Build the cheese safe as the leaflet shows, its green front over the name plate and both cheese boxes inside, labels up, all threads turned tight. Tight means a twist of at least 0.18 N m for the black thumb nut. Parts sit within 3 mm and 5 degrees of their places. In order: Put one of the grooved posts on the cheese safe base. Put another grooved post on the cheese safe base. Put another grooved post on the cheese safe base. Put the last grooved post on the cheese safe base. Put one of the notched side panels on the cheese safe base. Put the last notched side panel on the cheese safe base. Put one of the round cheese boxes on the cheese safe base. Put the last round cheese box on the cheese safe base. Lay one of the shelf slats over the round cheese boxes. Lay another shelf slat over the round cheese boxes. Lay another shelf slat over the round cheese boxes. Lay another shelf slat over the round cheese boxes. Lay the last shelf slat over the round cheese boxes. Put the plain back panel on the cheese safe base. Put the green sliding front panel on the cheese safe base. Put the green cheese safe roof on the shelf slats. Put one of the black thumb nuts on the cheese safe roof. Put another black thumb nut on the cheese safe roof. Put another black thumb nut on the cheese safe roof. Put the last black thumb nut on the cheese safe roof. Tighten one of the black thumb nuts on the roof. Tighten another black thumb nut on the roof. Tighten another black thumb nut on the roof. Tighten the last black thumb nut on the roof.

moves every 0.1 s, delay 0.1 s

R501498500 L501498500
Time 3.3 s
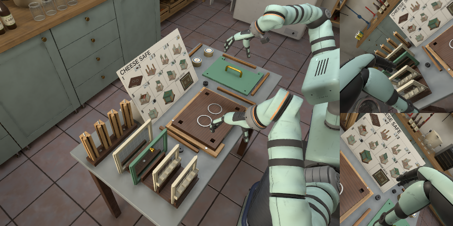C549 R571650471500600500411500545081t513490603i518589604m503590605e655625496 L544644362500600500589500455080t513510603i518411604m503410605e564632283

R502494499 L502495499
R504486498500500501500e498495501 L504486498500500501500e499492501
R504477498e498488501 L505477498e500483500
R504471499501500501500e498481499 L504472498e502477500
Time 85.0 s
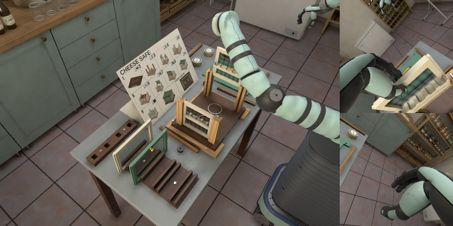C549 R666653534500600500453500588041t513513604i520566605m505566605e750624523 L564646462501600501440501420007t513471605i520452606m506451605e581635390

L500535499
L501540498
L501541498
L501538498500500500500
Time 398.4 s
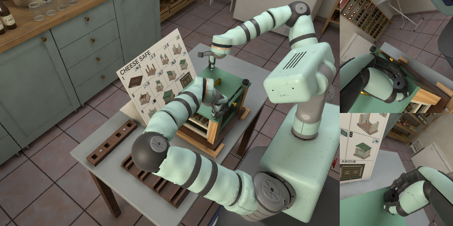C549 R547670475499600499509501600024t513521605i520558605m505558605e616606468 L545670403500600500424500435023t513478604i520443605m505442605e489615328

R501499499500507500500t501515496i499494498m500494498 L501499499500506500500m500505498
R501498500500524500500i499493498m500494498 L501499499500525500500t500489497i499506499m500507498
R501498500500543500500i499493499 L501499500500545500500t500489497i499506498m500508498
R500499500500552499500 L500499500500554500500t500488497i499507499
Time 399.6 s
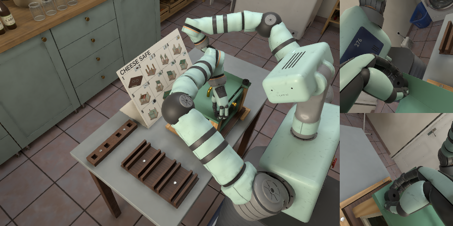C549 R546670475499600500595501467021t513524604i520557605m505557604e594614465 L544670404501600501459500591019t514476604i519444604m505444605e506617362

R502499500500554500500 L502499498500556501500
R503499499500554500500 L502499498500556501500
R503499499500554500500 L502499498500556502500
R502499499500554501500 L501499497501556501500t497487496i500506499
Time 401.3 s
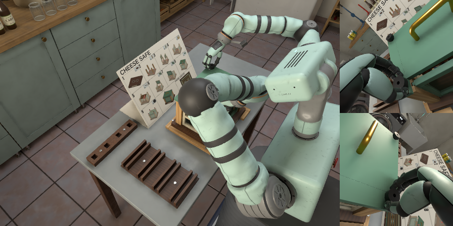C549 R547670476499600499411499454021t513523604i520557605m505557604e639630479 L545670404500600500592500460019t514476604i521444605m506443605e516594350

R500498498501502500500t500499500i500501501m500501500 L499498497501503500500t500501500m500499500
R500498498500498500500t500499500i500502500m500502500 L499498498500498500500t500501500i500498500m500498500
R500499499500478499500t500498500i500503500m500503500 L500499499500477500500t499502500i500498500m500498500
R500499500501457499500t501497500i500504500m500504500 L500499499500455500500t499504500i500496500m500496500
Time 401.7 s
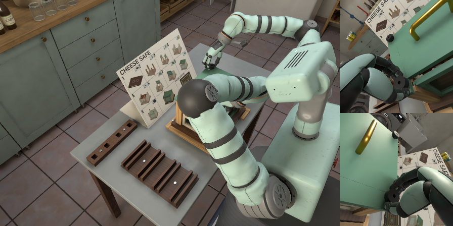C549 R547670476499600500411499454025t512521604i520558606m505558605e639630479 L545670403500600500591500459023t514478604i521442605m506441605e516594350

R499499500500447500500i500503500m500502500e456503503 L500499500500446500500i500496500
R499498499500444500500t500497500 L500499500501444500500
R499497498500444500500 L500499499500444500500t499502500i499499500
R499497497501444499500t500498500m501501500 L500498498500444500500t499502500
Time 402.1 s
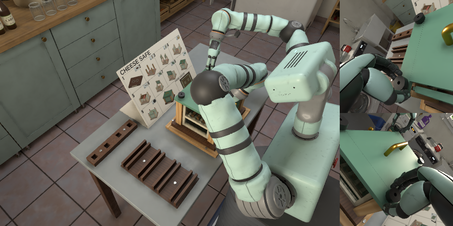C549 R547670476499600500465500406031t513519604i520562606m505562605e622631480 L545670404501600500594499534031t514481604i521438605m506438605e524596360

R499497496501444499500 L500499498500444500500e491522515
R499497496501445499500 L500499498500444500500
R499498497501445499500 L500499499500445500500
R499498497501444499500 L499500499500444500500
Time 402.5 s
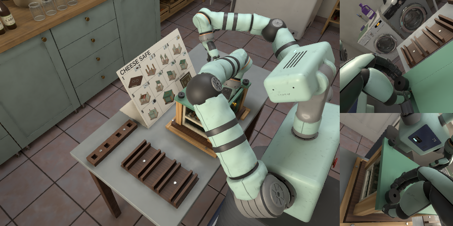C549 R547670476499600500546501411033t513517604i520562606m506562605e603625474 L545670404500600501535499594033t513483604i520438605m506438605e521605365

R500497497501444500500 L499500498500444500500t500501500
R501497498501444500500 L499499497500444500500
R502497498501444499500 L500499498500444500500
R502497498502444499500 L500499498501444499500
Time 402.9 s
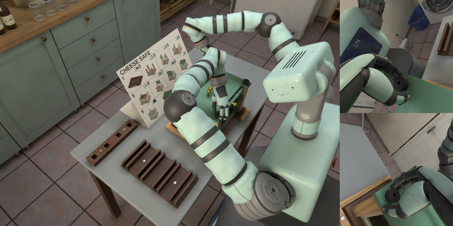C549 R546670476498600499597501476033t513517604i520562606m506563605e593614465 L544670404499600500452500588033t513484604i520438605m506438605e505617361

R501498498501445499500 L500499498501444499500
R501498498501445500500 L500499498501443500500
R501498498501445500500 L501499498501443500500
R502498499500445500500 L501498498501444500500
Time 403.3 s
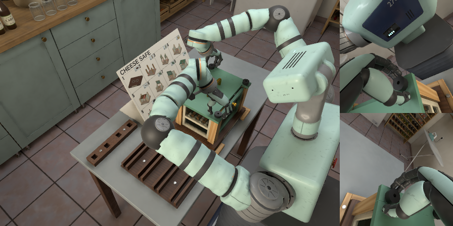C549 R546670475500600500582500557033t513517604i520562606m506563605e599606462 L544670404499600499402499520034t513484604i520438605m506438605e491625346

R502498499500446500500 L501498498502444500500
R502498499500450500500 L502498499502447499500
R501498499500469500500 L502498499502468499500
R501499500500490501500 L502498499502490500500
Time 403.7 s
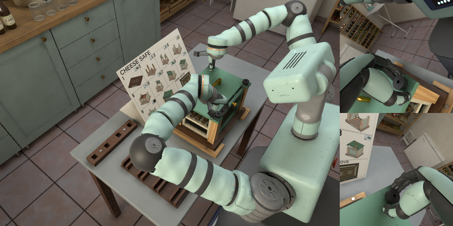C549 R547670475500600501514499599033t513517604i520562606m506563605e614604466 L544670403500600499420499440034t513484604i520438605m506438605e488619329

L500499499501499500500
hold
R500498499500500500500
hold
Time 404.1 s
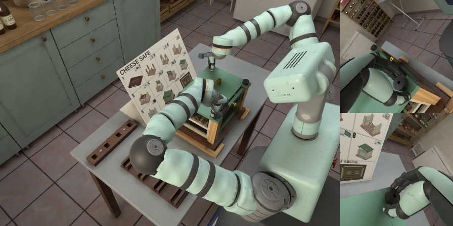C549 R546670475499600501505500600033t513517604i520562606m506563605e616605467 L544670403500600500426500433034t513484604i520438605m506438605e488618328

R502498498500501500500t500505501i500494500m500495501 L502498499t500495500i500505500m500506500
R502498499499502500500t500510501m500490501 L502499500501502501500t500489500i500510500m500511500
R501498499499503500500t500507500i500494499m500490500 L501499500500503501500t500496500i500501500m500502500
R501499499500503500500t500505500i500494500 L501499500500503500500t501493498i500502499m499502498
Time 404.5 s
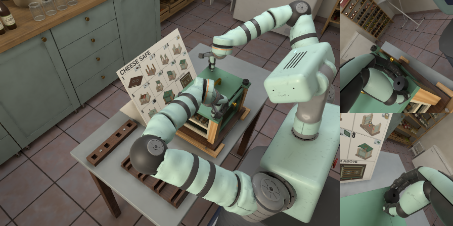C549 R547670475499600500506500600025t513521605i520558606m506558606e616605467 L545670403500600501425500434025t513480604i520442605m506442606e488618328

R501499499500503500500t501504498i499497499m499498498 L500499499500503500500t501489496i499503498m499504497
R501498498500503500500t501511497i499495499m499495498 L500499498500503500500t501487497i499505499
R501499498500514500500t502517495i499493498m499493497 L501499499500514500500t500488497i499507499m500506498
R500499499500535500500t501511497i499494498m500494498 L501499499500535501500m500507498
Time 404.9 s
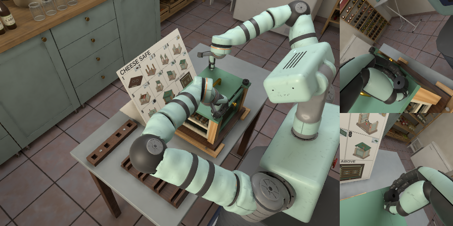C549 R547670475499600500510500600022t512522605i520556606m505556606e615605467 L544670404500600500422500437021t514476603i520442605m505443604e488619329

R500498500500550499500 L501499499500549501500t500488497
R500498500500554499500t501511497 L501499500500553500500i499507498
R500499499501553500500t502514496i499494498 L501499500500553500500
R501498499501553500500t503516495i499493498m500493497 L502499500499553500500
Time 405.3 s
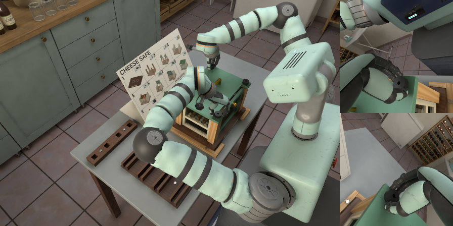C549 R547670475500600499569501572021t512522604i520556605m505555605e602605463 L544670404499600501400499497020t513476604i520443605m505443604e489625341

R501498499500554500500 L502499500499554501500
R501498500500554500500 L502499499500554501500
R501498500500553500500t503515496e491523510 L502499499500554501500
R502499500500553500500 L502499499500553502500
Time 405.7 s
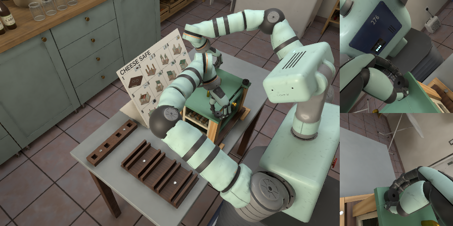C549 R546670475500600500600500498020t512523604i520556605m506555605e593610462 L545670404501600501430500571020t514477604i520443605m505444604e499622357

R502499500500554500500 L502499499500553502500
R502499499500554500500 L502499499500554501500
R503499499500553500500 L501499499501554501500
R503499499500553500500 L501499498501554502500t498487496
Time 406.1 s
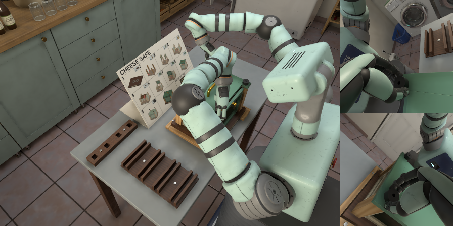C549 R546670476500600500567500426020t512523604i520556605m506555605e598621471 L545670404501600500503500600020t514477604i520443605m505444604e515611366

R502499499500554501500 L501499498500554502500
R502499499500555501500 L500499498500554501500
R502498498500543501500 L500499498501542501500
R501498498499520501500 L501498498501520501500
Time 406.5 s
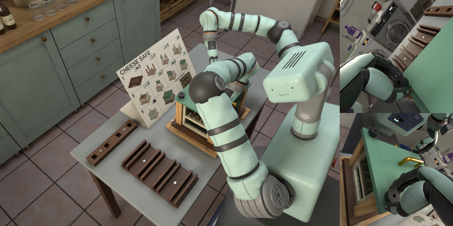C549 R547670476501600500491500400020t511523604i520555605m506556605e615631479 L545670404500600500575500566020t514476604i520443605m505444604e524601364

R500498499500505501500t506516496
Lt496489497i499509498m500506499
hold
R501498499500501501500t505523492i498490497m499488495 L500499499t497481493i499512497m500510497
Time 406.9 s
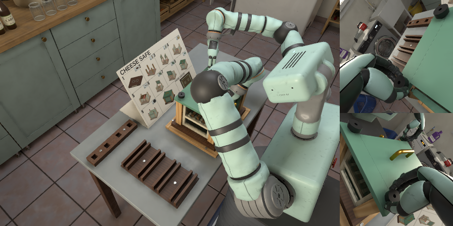C549 R547670476501600500474500404020t511523604i520555605m506556605e620632480 L545670404500600500585500553020t515476604i520442605m505444604e525599363

R501498499501502501500t506528489i498487496m499485494 L499499499500502500500t498476490i498514495m500512495
R501499499501514501500t506529488i498486496m499484494 L499499499500514500500t498474489i498515495m500513494
R501499499501534501500e528499500 L499499498501534500500m500513495
R501498499500536501500m499484493 L500499498501536501500t499477491i498513496m500512496
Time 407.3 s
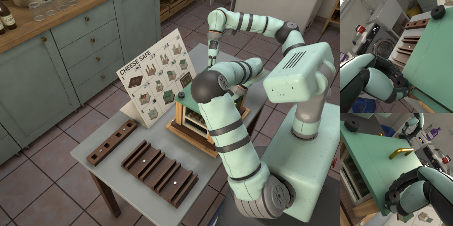C549 R547670476499600500465500406019t512524604i521555605m506556605e623632480 L545670404500600500589500545019t513476604i520444605m505444605e524598362

R501498499499519501500t507527488i497486495m498483493 L500498498500519501500t499481493i498511497m500510497
Lt499478492i498513496m500511496
R500499499500501500500t508525490i497488496m498484493 Lt499475490i498514496m500512495
Lt499474489i498515495m500513494
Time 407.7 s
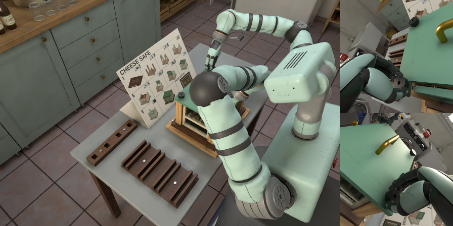C549 R547670476499600500437499422018t511525604i521555605m505557606e631632480 L545670404499600500599501513019t514476604i520444605m505444605e523596358

Rt506524491m500485494 Lm500513495
R500498500501501499500t503512496i499494498m500492497 L500499499t499486496i499507498m500507498
R499498500501502499500t500501500i501500500m500500501 L500499499500502499500t500501500i499500500m500500501
R499499500500503499500t500499500i500501500m500501500 L500499499500503499500i500499500m500499500
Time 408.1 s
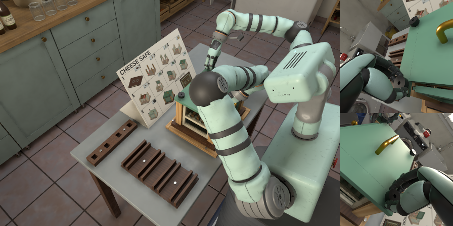C549 R547670476499600500437500423019t512524604i520555605m505557606e630632480 L545670404499600500599501514019t513476604i520444605m504445605e523596358

R500499500500504500500t500499500i500501500m500501500 L500499499500503500500t500501500i500499500m500498500
R500499500500495500500t500499500i499502500m500502500 L501499499500495500500t499501500i500498500m500498500
R500498499500480500500t500498500i500502500m500502500 L501499499501481500500t499502500i500497500m500497500
R499499499500470500500t501493500i499506500m500506499 L500499499501472500500t499506500i500494500m501495500
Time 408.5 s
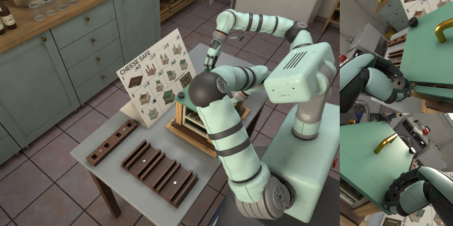C549 R547670476500600500437500422024t512522604i521558606m505559606e630632480 L545670404500600500599500514024t514478604i520442605m504442606e523596358

R499499499500467500500t501494500i499506499m500505499 L499499499500469500500t499505500
R500498498501474499500i499504499m500502499 L500498498500476500500i500498500
R500497497501487499500i499500500 L501498498500489500500
Ri500499500
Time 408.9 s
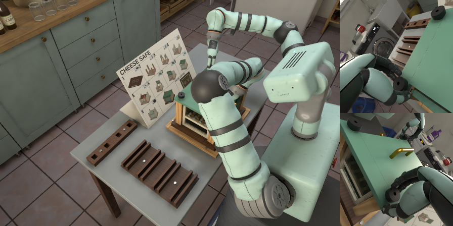C549 R546670477500600500475500403035t512517604i520564605m505564605e619632480 L545670404500600500585500552033t513483604i520436605m505437606e525598362

R501498497500500500500
R501499498
hold
hold
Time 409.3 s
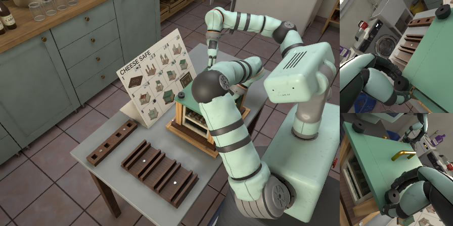C549 R547670476500600500478500402035t512516604i520563605m505563605e618631480 L545670404500600500584500554034t513484604i520437605m505437606e525599362

R499499499 L498500498
R499499498 L498500498
R500499498
L500498499
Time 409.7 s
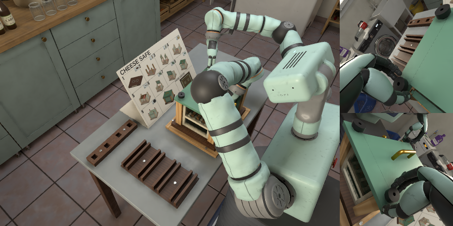C549 R546670476500600500478500402035t512516604i520563605m505563605e618632480 L544670404500600500584500554034t513484604i520437605m505437606e524599362

hold
Rt500502500i500499500m501499500 Lt500498500i500501500m500502500
R501498498500501500500t500507500i500494500m501493500 L501499498t500493500i500507500m500508500
R501498497500502500500t500508500i500491500m500491500 L502498498500502500500t500494500m500506500
R501498497500502500500t500504499i500499500m500498499 L502498498500503500500t500495500i499502500m500503499
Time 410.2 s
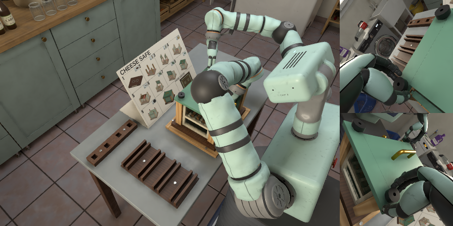C549 R546670476500600500478500403031t512518604i520561605m506561605e618632480 L544670404500600500584500554030t513482604i520439605m505439606e524599362

R501498498500502500500t501508498i499498499m500498499 L501498498500502500500t500490498i499503499m500503498
R501498498500503501500t501512497i499496499m500496498 L500498499500502500500t501486496i499505498m500505497
R501498498501504501500t501512497i499494499 L500499499500504500500
R500498498501510500500t502512497i500493499m500493498 L500498498500511500500t501486496i500506499m500507498
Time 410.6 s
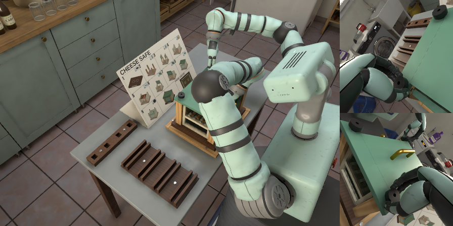C549 R546670476500600500474500403022t512524604i520558605m506558605e619632480 L545670404500600500586500551021t513477604i520443605m505443605e525598362

R500498498500519500500t502512497i500492499 L500498497500520500500
R501498498500525500500t503513496i499492498m499493498 L500498498501524500500
R501498498500525500500t504514496m499493498 L500498499501525500500t498487497m500505499
R500498498499517500500 L500499499500517500500t497487496i499507498
